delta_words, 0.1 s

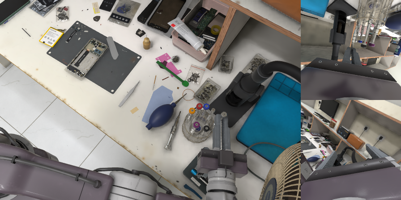R 215 378 -24, 14 6 99, 70 -71 -6, 110. L 187 663 218, 13 13 98, -99 -4 13, 8. Camera 1670, -1 92 39, 100 1 0

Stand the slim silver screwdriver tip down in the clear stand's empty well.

R right 0 L left 1 down 2 away 4 tipaway 0 close 8
